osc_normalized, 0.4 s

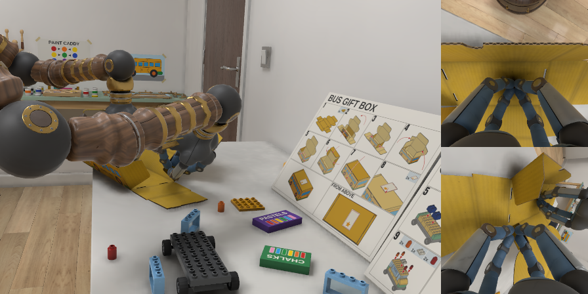R 675 -169 58, -2 73 -68, 56 57 60, 10, tips 0 -15 179, 14 0 179, 0 15 179, -15 0 179. L 601 14 21, 3 0 -100, -79 61 -2, 5, tips 0 12 179, 13 0 179, 0 -13 179, -13 0 179. Base. Camera 190 -1131 371, 53 82 -23, 84 -53 6

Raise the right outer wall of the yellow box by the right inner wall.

[-0.104, -0.437, -0.001, -0.212, 0.243, -0.239, 0.79, 0.000, -0.030, -0.001, 0.032, 0.000, 0.000, -0.004, 0.031, 0.005, -0.032, -0.007, 0.000, 0.000, 0.000, 0.000, 0.000, 0.000, 0.000, 0.85, 0.000, 0.011, 0.000, 0.000, 0.000, 0.000, 0.000, 0.000, 0.000, 0.000, 0.005, -0.007, 0.000, 0.000, 0.000]
